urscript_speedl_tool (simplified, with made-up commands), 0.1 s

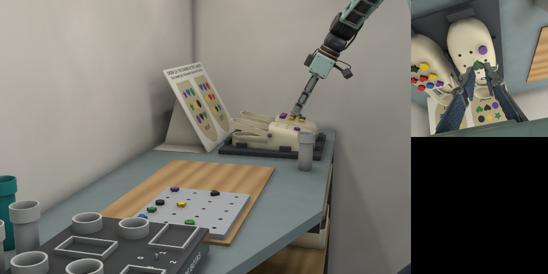R 291 251 1570, -43 89 12, -28 0 -96, 21. Base. Camera 401, 0 21 98, 100 0 0

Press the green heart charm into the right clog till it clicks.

speedl(in_tool([0.035, -0.110, 0.055, 0.00, 0.00, 0.00]), a=5)
rq_move(238)
set_base([0.000, 0.000, 0.00])
